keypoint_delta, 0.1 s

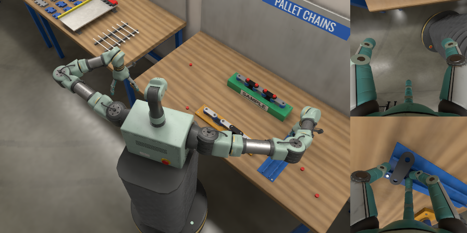R 617 1439 807, 0 100 0, -70 0 -71, 31, tips 0 -51 147, 8 5 147, -8 5 146. L -344 1284 1095, 0 100 0, 94 0 -35, 142, tips 0 82 147, 71 -41 147, -71 -41 147. Base. Camera 2294, -3 83 56, 100 4 0

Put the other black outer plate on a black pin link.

R500510500504500504497500498t500499500i500500500m500500500 L500500500500500500500500500 B500500500
